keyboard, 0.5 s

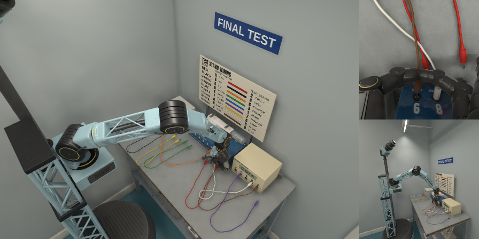R 198 1299 915, 1 100 2, -65 0 76, 0, tips 0 -13 158, 30 111 168, 0 8 161, -30 98 175. Camera 1326, -3 69 72, 100 4 0

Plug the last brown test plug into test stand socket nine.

> d3 r6 w3
